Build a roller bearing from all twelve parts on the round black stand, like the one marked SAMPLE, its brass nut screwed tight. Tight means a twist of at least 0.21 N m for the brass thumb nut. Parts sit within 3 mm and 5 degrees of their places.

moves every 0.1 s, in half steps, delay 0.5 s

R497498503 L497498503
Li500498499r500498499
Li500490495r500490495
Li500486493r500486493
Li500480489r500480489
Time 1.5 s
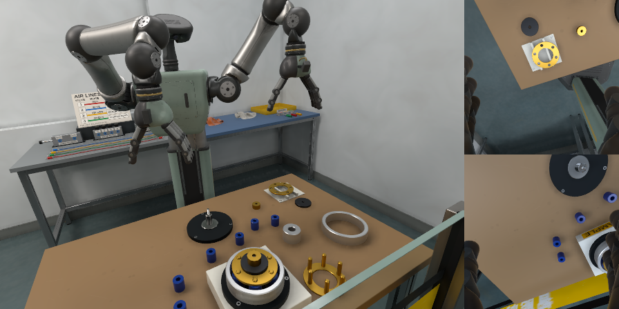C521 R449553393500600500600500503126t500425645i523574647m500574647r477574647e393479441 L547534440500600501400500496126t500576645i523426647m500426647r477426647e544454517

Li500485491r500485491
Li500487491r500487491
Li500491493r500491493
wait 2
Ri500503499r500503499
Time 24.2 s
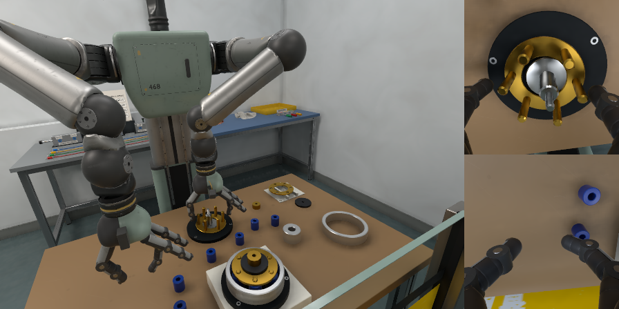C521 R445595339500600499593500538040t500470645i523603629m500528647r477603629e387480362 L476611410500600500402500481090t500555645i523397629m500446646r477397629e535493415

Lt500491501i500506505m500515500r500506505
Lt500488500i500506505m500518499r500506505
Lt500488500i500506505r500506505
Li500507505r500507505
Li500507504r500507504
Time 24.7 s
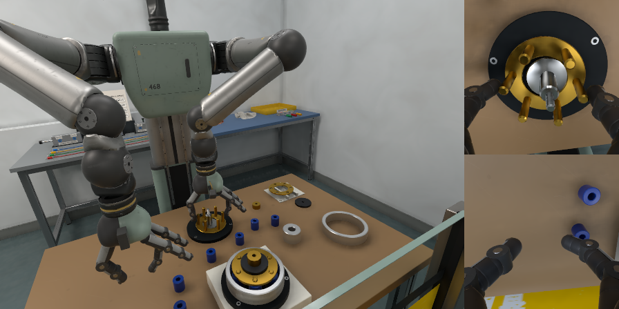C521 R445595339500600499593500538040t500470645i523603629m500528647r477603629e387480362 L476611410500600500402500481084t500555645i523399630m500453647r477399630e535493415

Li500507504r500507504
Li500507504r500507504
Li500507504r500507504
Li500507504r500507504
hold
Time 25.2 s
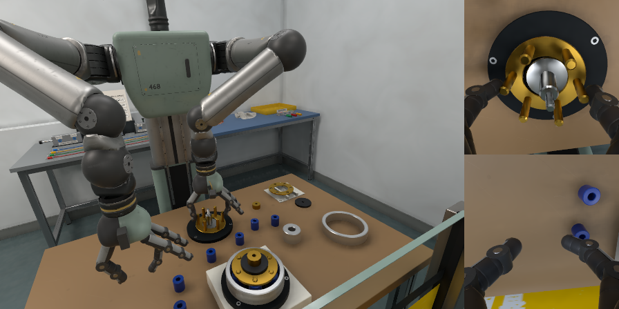C521 R445595339500600499593500538040t500470645i523603629m500528647r477603629e387480362 L476611410500600500402500481082t500554645i523409638m500454647r477409638e535493415

Li500504502r500504502
hold
L499500503
hold
hold
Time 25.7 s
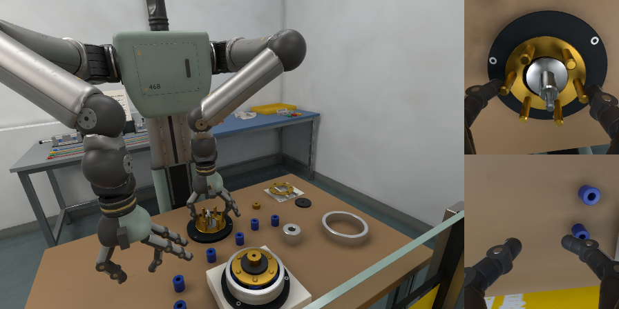C521 R445595339500600499593500538040t500470645i523603629m500528647r477603629e387480362 L476611410500600500402500481082t500554645i523419644m500453647r477419644e535493415

hold
L499496503501496497500
L498492504500490496500
L495492503500482496500
L495492503500476496500
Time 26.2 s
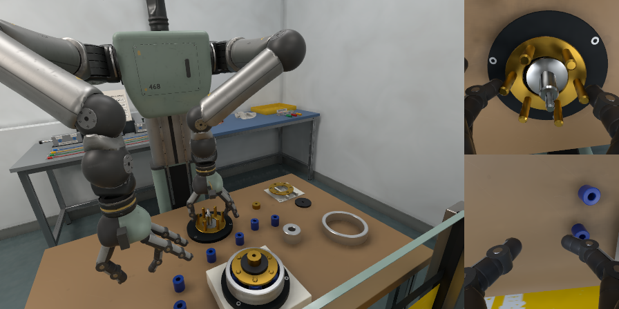C521 R445595339500600499593500538040t500470645i523603629m500528647r477603629e387480362 L476611410500600500402500481083t500554645i523422645m500453647r477422645e534493415

L495494503500474496500
L497496502501476497500
L498498504499480498500
L499500503499486498500
L499504503
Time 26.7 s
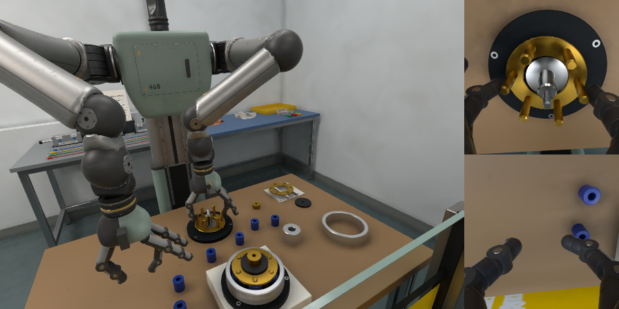C521 R445595339500600499593500538040t500470645i523603629m500528647r477603629e387480362 L475610410504600501405504469083t500554645i523422645m500454647r477422645e532494414

L499508503
L499506503
L499502503
hold
hold
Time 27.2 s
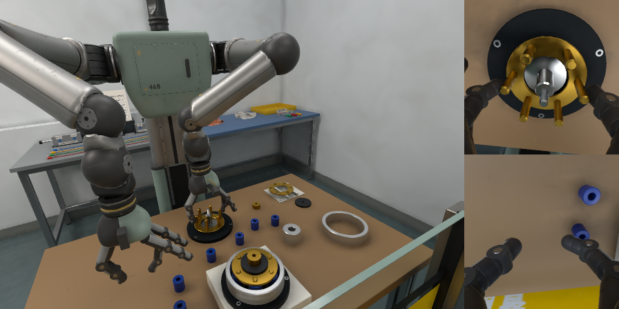C521 R445595339500600499593500538040t500470645i523603629m500528647r477603629e387480362 L474610410506600501411506455083t500554645i523422645m500454647r477422645e530496413

L501502502t500494501m500509500
Lt500501500m500500501
L499500503m500499500
hold
Lt500501500m500500499
Lt500502500m500499500
L502486503
L502462503t500501500
L519444496498494501500t500504500i500475484m500504500r500475484e522454510
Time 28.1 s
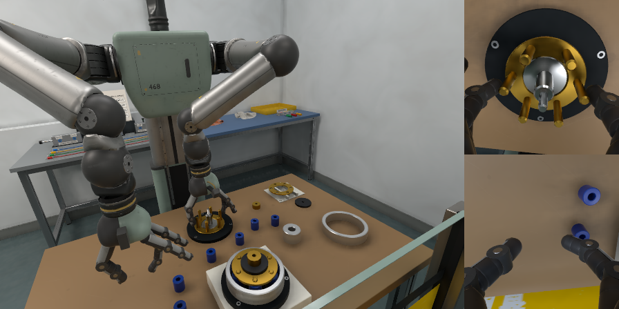C521 R445595339500600499593500538040t500470645i523603629m500528647r477603629e387480362 L474612410506600501411506455086t500555645i523422645m500451647r477422645e530496413

L549440488498486501500t500499500
L582450478499480503500t500496500m500504500
R502498503500500500500 L609478472499476503500t500494500m500505500
L624494466498474504500t500496500m500505500
R501498502 L626502467498474504500t500496500
L624504466499476503500t500494500m500503500
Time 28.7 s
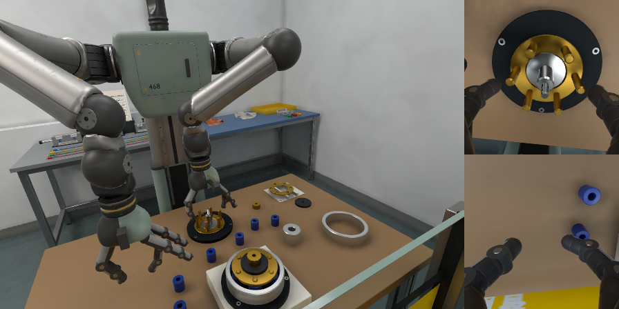C521 R445595339500600499593500538040t500470645i523603629m500528647r477603629e387480362 L477603409505600501412505452088t500558645i523409639m500452647r477409639e536488416

L625508465499474503500t500491500
L617512467499474503500t500497500e547520554
L614518469498474501500t500497500i500502501m500507500r500502501e538530545
L584526477498478501500t500501500i500500499m500500499r500500499
L546536488498482501500t500497500i500499499m500499500r500499499
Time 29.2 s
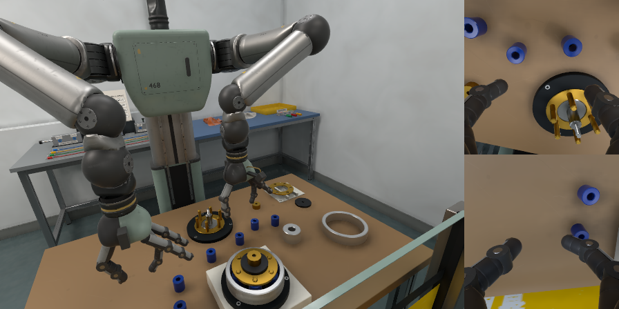C521 R445595340500600500593500538040t500470645i523603629m500528647r477603629e387480362 L507599400502600501425502433077t500553645i523398629m500458647r477398629e559484433

L514534497498488501500t500495499
L500516500
L498500501499498498500t500496500
Li500502502m500505499r500502502
Li500500501m500499500r500500501
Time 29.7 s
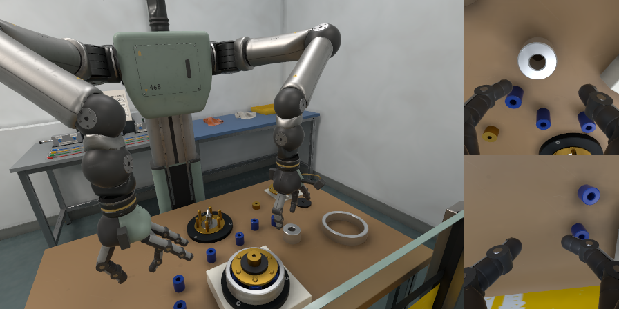C521 R445594340500600499593500538040t500470645i523603629m500528647r477603629e387480362 L535605392500600501442500418068t500548645i523399630m500462646r477399630e568491444

Lt500499500m500499500
hold
L497498499
hold
L497498502
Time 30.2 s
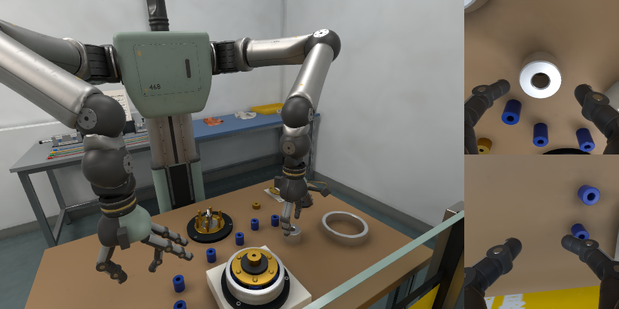C521 R445595340500600500593500538040t500470645i523603629m500528647r477603629e387480362 L536609391500600500446500416063t500543645i523398629m500462646r477398629e568492443

hold
hold
L500508504
L501520509t500498500m500502500
L500526507t500495500m500505500
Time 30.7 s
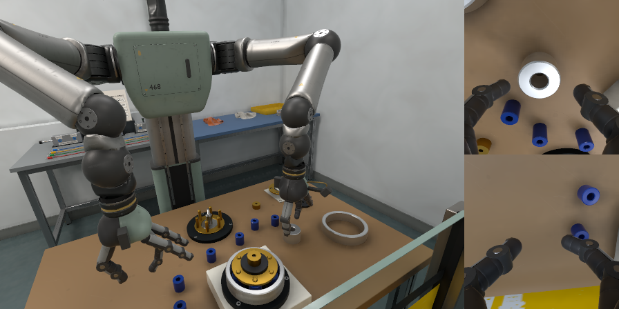C521 R445595340500600500593500538040t500470645i523603629m500528647r477603629e387480362 L536609391500600500446500416064t500542645i523398630m500460647r477398630e567492443

L499522503t500492500m500509500
L499516503t500489500m500511500
L499510503t500488500m500511500
L498504501t500497499m500504499
Lt500492498i500501501m500514496r500501501
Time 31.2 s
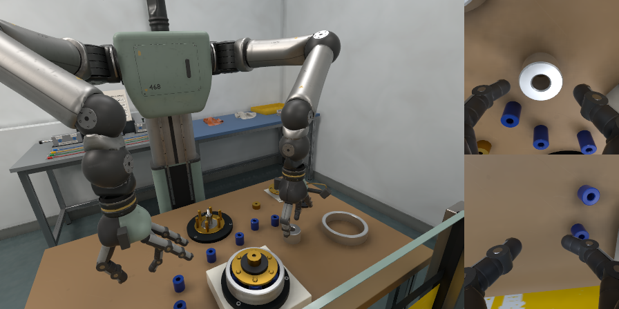C521 R445595340500600500593500538040t500470645i523603629m500528647r477603629e387480362 L536612392500600500446500416063t500542645i523399630m500461647r477399630e567494443

Lt500483495i500504503m500528490r500504503
Lt500477493i500507506m500534486r500507506
Li500507505m500533487r500507505
Lt500476492i500506505m500535486r500506505
L498494501t500476493i500507505r500507505
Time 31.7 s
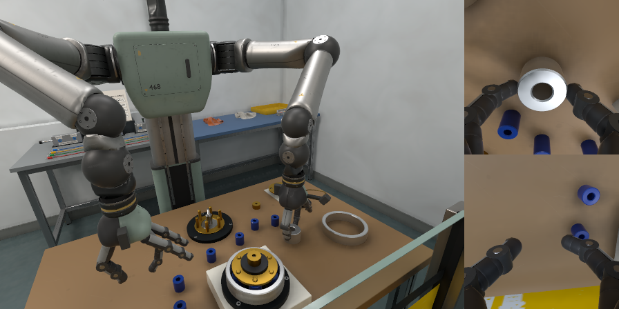C521 R445595340500600500593500538040t500470645i523603629m500528647r477603629e387480362 L536615392500600500446500416045t500533645i523399630m500470646r477399630e567496443

L495478503i500507504r500507504
L487456505
L457446513i500504502r500504502
L423446523i500506503r500506503
L400450530500502500500i500507503r500507503
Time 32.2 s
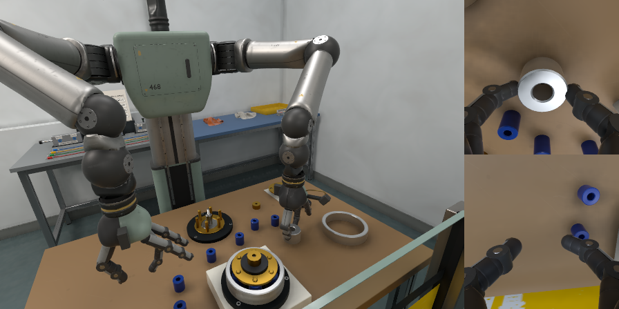C521 R445595340500600500593500538040t500470645i523603629m500528647r477603629e387480362 L536615392500600500446500416043t500532644i523408638m500471646r477408638e567496443

L389454531e468480461
L385460533i500504502r500504502e458480450
L385466533
L385470533
L384472534
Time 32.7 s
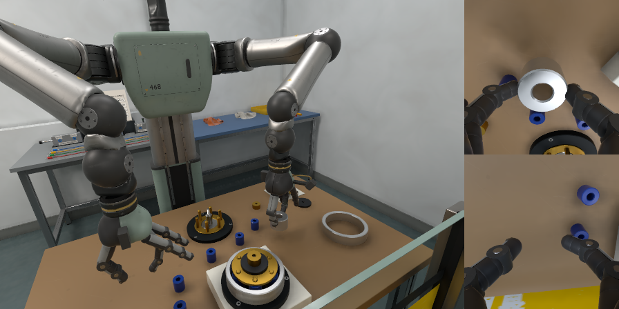C521 R445595340500600500593500538040t500470645i523603629m500528647r477603629e387480362 L522603396500600499445499416043t500532644i523418643m500471646r477418643e566490441

L390480533
L402492531502502499500
L428508523
L457518513
L481514506
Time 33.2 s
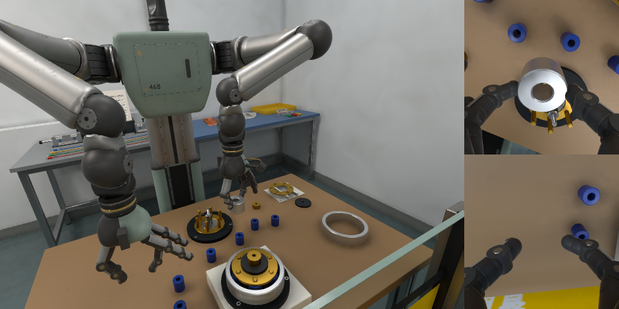C521 R445595339500600500593500538040t500470645i523603629m500528647r477603629e387480362 L490593405500600499445499416043t500532644i523422645m500471646r477422645e552487427

hold
hold
L502498503
hold
hold
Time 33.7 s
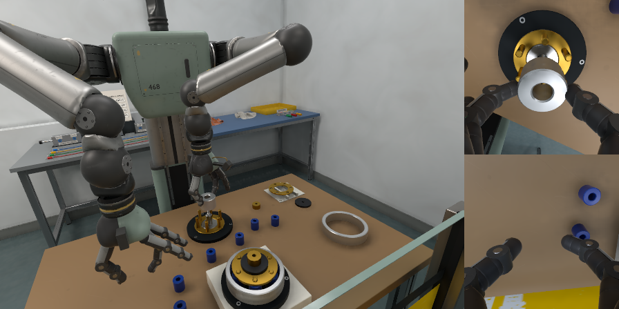C521 R445595339500600500593500538040t500470645i523603629m500528647r477603629e387480362 L474595410501600500444500417043t500532644i523422645m500471646r477422645e539491417

hold
L502498503
hold
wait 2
L501510502
L500522500
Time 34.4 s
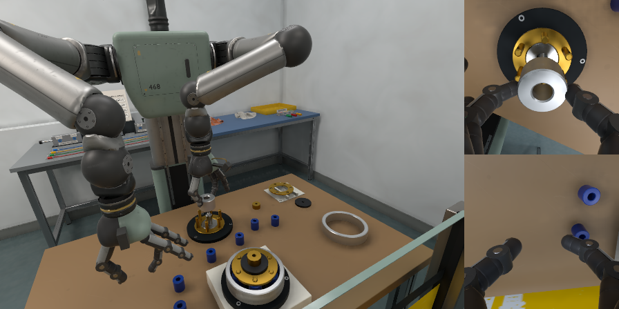C521 R445595339500600500593500538040t500470645i523603629m500528647r477603629e387480362 L474595410500600500444500417043t500532644i523422645m500471646r477422645e539491418

L500526500
L500524500
L501518502
L499514503
L499518503
